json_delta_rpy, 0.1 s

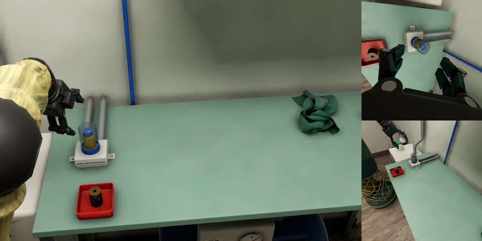R 621 -29 1137, 50 17 -85, 80 28 53, 84. Camera -5 -762 1824, 68 41 -61, 52 -86 0

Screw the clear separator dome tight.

{"done": true}
